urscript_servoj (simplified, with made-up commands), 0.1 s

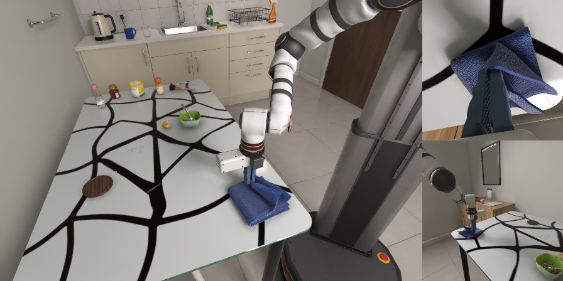R joints -35 48 106 42 -66 -33, 233 -386 57, 0 1 -100, -71 70 1, 4. Torso joints 881. Camera 692 -250 553, -70 -40 -59, -47 88 -5
servoj([-0.6129, 0.8453, 1.8510, 0.7393, -1.1590, -0.5680])
rq_move(245)
set_torso([0.881])

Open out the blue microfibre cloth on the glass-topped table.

servoj([-0.4282, 0.8486, 1.6857, 0.8166, -1.2218, -0.7034])
rq_move(255)
